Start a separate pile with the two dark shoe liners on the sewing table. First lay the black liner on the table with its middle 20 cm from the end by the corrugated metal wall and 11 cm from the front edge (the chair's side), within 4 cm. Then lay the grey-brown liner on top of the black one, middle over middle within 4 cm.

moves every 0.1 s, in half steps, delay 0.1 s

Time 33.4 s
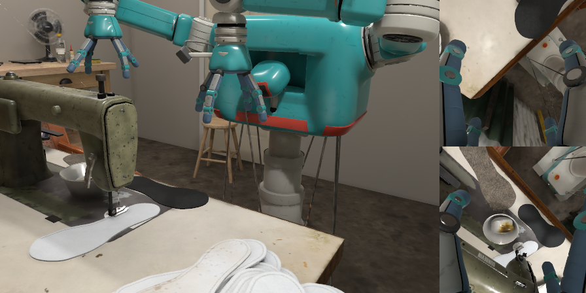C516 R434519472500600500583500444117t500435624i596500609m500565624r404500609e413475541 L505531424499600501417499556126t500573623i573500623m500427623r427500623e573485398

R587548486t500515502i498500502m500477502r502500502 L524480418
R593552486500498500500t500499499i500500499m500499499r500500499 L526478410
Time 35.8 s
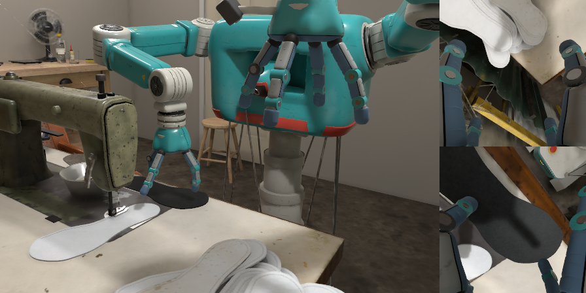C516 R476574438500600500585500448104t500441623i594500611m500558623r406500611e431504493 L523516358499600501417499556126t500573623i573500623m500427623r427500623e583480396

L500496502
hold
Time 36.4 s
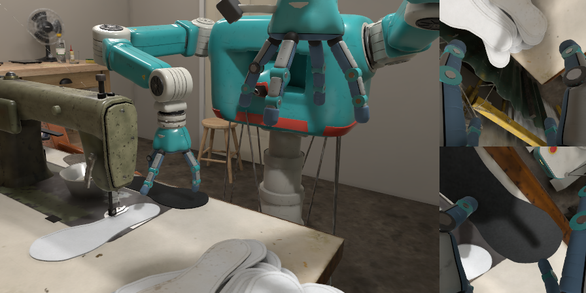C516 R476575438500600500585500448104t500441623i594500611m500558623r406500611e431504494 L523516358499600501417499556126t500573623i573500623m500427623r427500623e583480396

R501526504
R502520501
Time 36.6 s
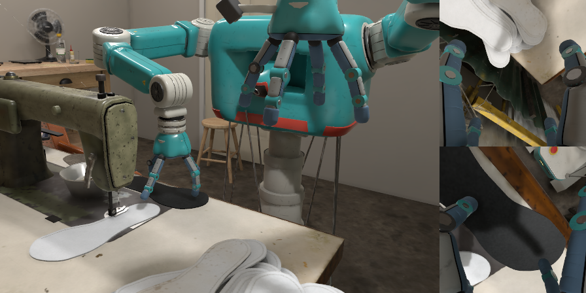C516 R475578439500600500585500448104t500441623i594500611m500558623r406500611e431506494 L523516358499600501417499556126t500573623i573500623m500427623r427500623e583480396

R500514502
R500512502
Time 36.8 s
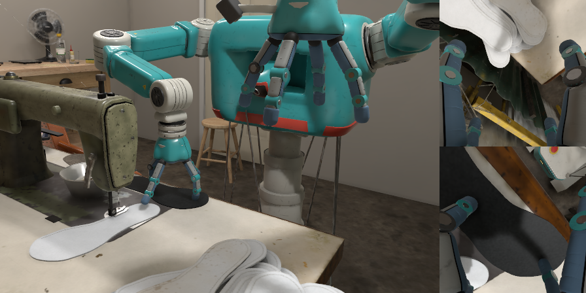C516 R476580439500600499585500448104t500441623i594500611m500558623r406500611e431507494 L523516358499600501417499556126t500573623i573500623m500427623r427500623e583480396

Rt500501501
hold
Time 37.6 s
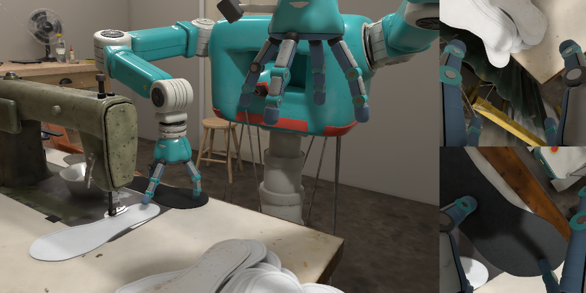C516 R476580439500600499585500448104t500440622i594500611m500558622r406500611e431507494 L523516359499600501417499556126t500573623i573500623m500427623r427500623e583480396

R499516502
Rm500492502
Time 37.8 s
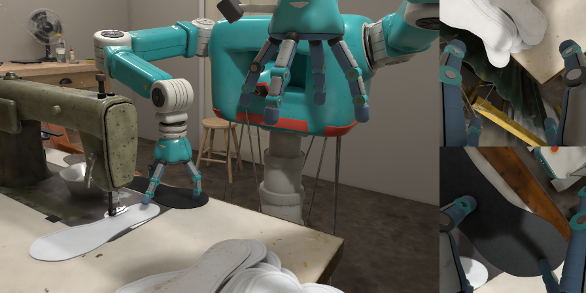C516 R476580439500600499585500448105t500439622i594500611m500557622r406500611e432507493 L523516359499600501417499556126t500573623i573500623m500427623r427500623e583480396

Rm500492502
Rm500492501
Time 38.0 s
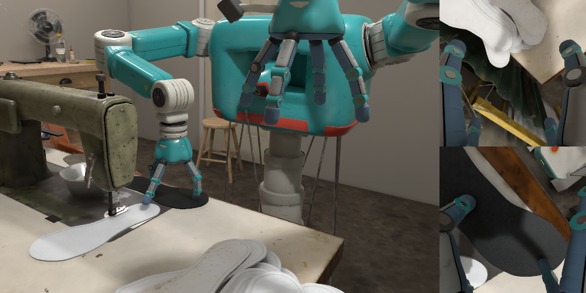C516 R476580439500600499585500448105t500439623i594500611m500557622r406500611e432507493 L523515359499600501417499556126t500573623i573500623m500427623r427500623e583480396

hold
hold
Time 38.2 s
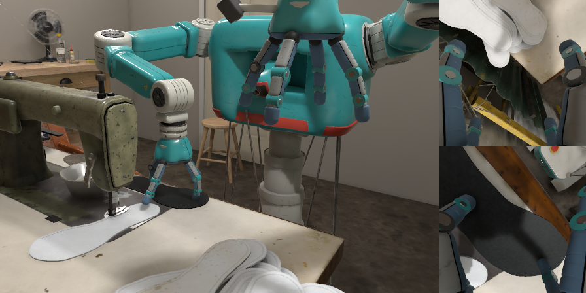C516 R476580439500600499585500448105t500439623i594500611m500556622r406500611e432507493 L523515359499600501417499556126t500573623i573500623m500427623r427500623e583480396

hold
Rm500497501
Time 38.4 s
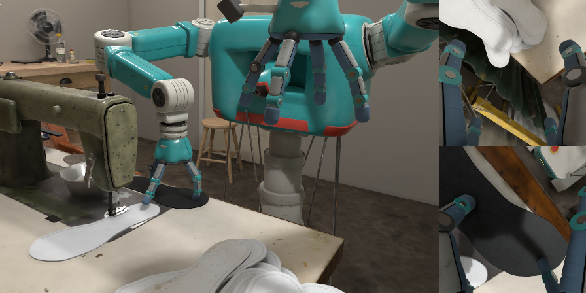C516 R476580439500600499585500448105t500438623i594500611m500556622r406500611e432507493 L523516359499600501417499556126t500573623i573500623m500427623r427500623e583480396

Rt500512501i502500499m500484501r498500499
Rt500521501i499500501m500471499r501500501
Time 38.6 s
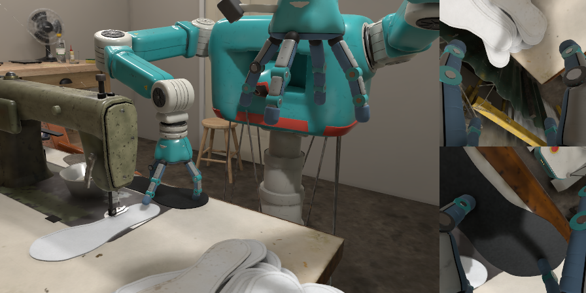C516 R476580439500600499585500448105t500438623i594500611m500556622r406500611e432507493 L523515359499600501417499556126t500573623i573500623m500427623r427500623e583480396

Rt500528499i496500503m500461495r504500503
Ri495500504r505500504
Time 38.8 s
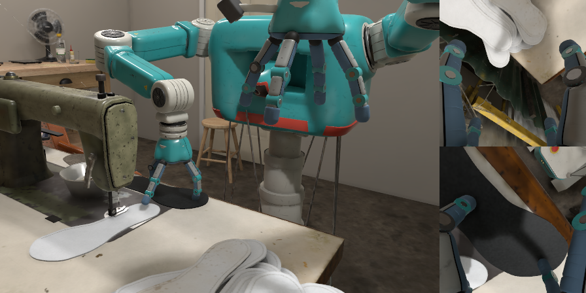C516 R476580439499600499585500448102t500440623i594500610m500556622r406500610e432507493 L523515359499600501417499556126t500573623i573500623m500427623r427500623e583480396

Rt500525497i495500504m500469493r505500504
R503516503t500523496i495500504m500479494r505500504
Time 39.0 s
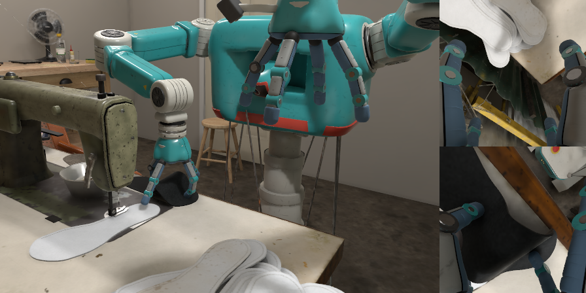C516 R475580439499600500585501448067t500452623i591500613m500532621r409500613e432507493 L523515359499600501417499556126t500573623i573500623m500427623r427500623e583480396

Rt500521496i494500504m500485495r506500504
Rt500522495i496500503m500483495r504500503
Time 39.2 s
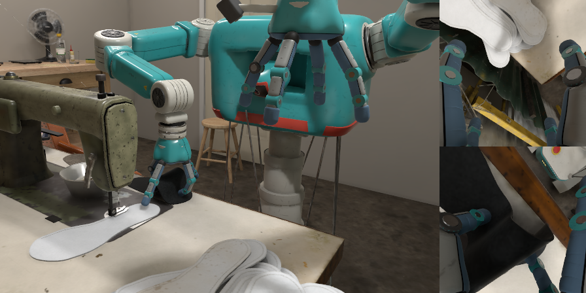C516 R475580439498600500585502448046t500462621i589500615m500521618r411500615e432507493 L523516359499600501417499556126t500573623i573500623m500427623r427500623e583480396

R503510503t500518495m500484494
R503498503t500515496i497500501m500485495r504500503
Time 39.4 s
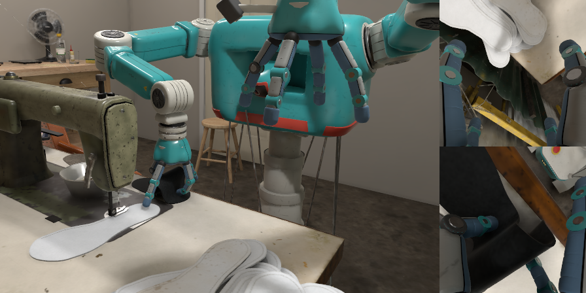C516 R475580439499600500585501448031t500472619i585500617m500516616r413500616e432508493 L523516359499600501417499556126t500573623i573500623m500427623r427500623e583480396

R503484503t500512497i499500500m500487495r503500502
R509472502500500502500t500509498i499500500m500489496
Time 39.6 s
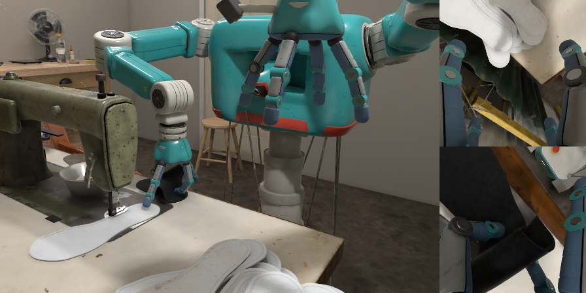C516 R476580439499600500585501448015t500480617i585500618m500509614r413500616e432507493 L523516358499600501417499556126t500573623i573500623m500427623r427500623e583480396

R516462500498502511500t500509498i496500502m500489496
R526446498498502519500t500510497i494500503m500488496
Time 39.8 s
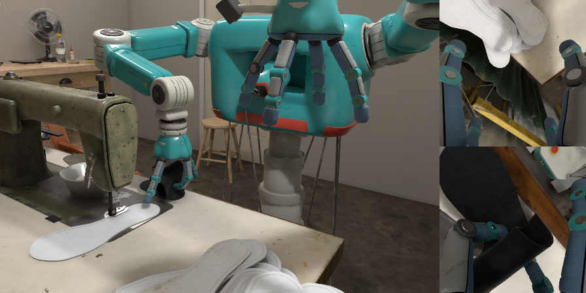C516 R476577439499600500585501448009t500484617i583500618m500506614r414500617e432506493 L523516358499600501417499556126t500573623i573500623m500427623r427500623e583480396

R533432492498502525500t500511497m500488496
R539424483498502527500t500513496i496500502m500486493
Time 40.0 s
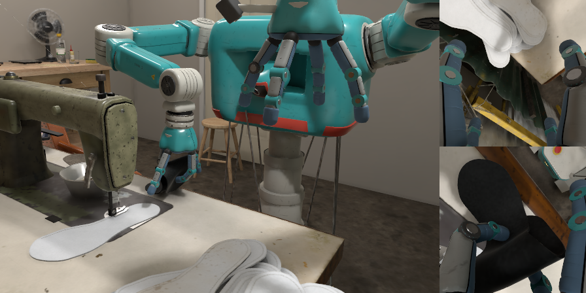C516 R478572439492600499585507447004t500486618i581500619m500503615r415500617e434502490 L523516358499600501417499556126t500573623i573500623m500427623r427500623e583480396

R540422470497502530500t500514495i496500502m500485492
R530430452497502530500t500515493i497500501m500484490
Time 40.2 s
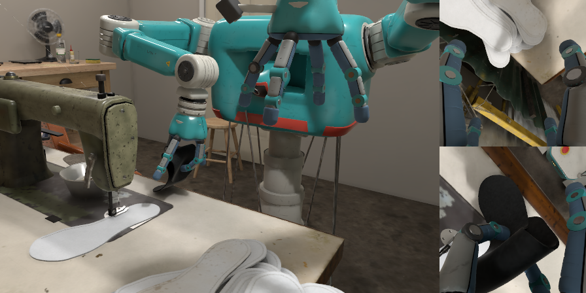C516 R482565437482598499583514446001t500487619i578500621m500501616r415500617e439497486 L523516358499600501417499556126t500573623i573500623m500427623r427500623e583480396

R516444437497502530500t500516492m500482489
R500462430496502528500t500517491e578470463
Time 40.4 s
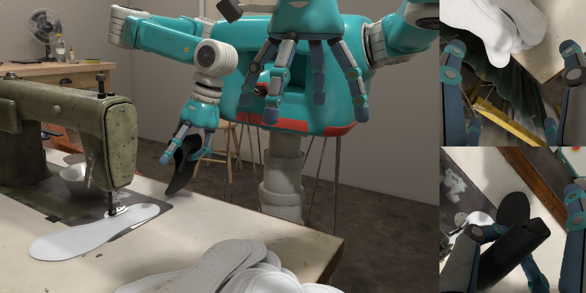C516 R485557432471596498581523445000t500488621i576500622m500501617r415500617e447492481 L523516358499600501417499556126t500573623i573500623m500427623r427500623e583480396

R491476434498502527500t500517490m500481487e573484471
R488484447497500521500t500518489m500480485
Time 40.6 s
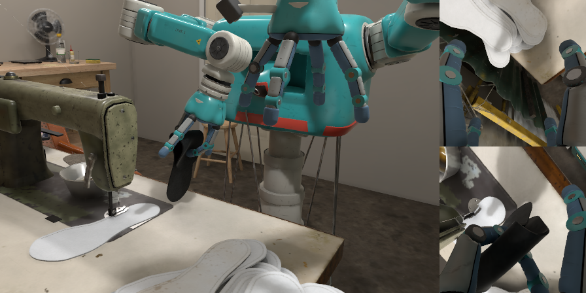C516 R485553424461592497577531444000t500488622i575500622m500501619r415500617e456488476 L523516358499600501417499556126t500573623i573500623m500427623r427500623e583480396

R489492463497500515500
R494494481
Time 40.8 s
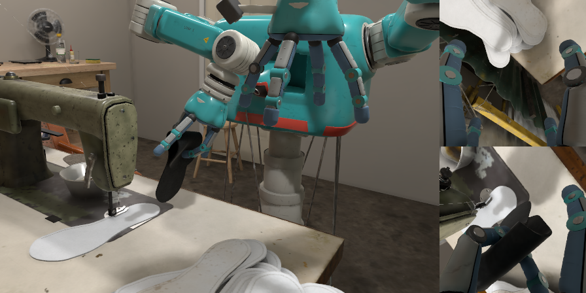C516 R484551418454589497574537444000t500488622i575500622m500501619r415500617e462488474 L523516358499600501417499556126t500573623i573500623m500427623r427500623e583480396

hold
hold
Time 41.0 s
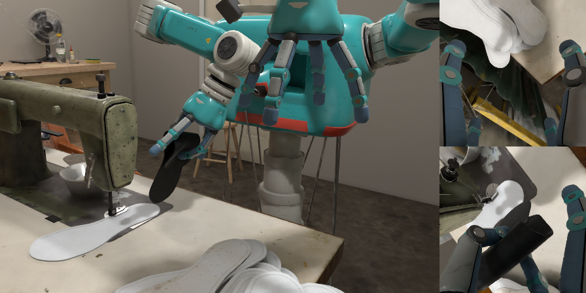C516 R483551416451587497573539444000t500488622i575500622m500501619r415500617e465488473 L523516358499600501417499556126t500573623i573500623m500427623r427500623e583480396

R500498502
hold
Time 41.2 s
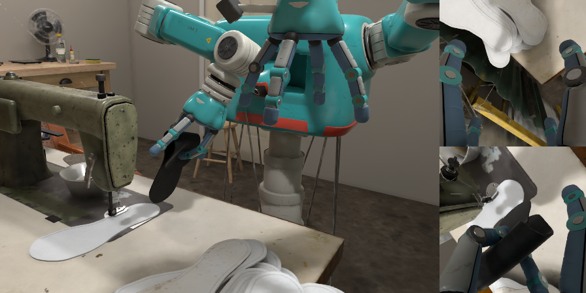C516 R483551416451587496573539444000t500488622i575500622m500501619r415500617e465488473 L523516358499600501417499556126t500573623i573500623m500427623r427500623e583480396

hold
R513508493
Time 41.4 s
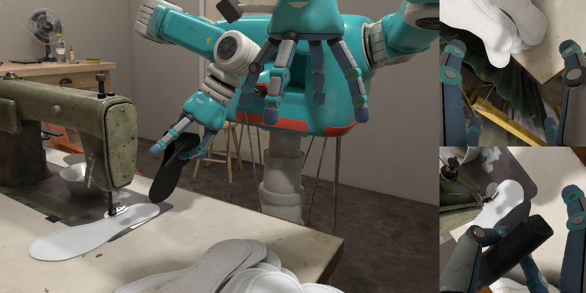C516 R483551416451587496573539444000t500488622i575500622m500501619r415500617e465488473 L523516358499600501417499556126t500573623i573500623m500427623r427500623e583480396

R526520482
R539526474497500497500
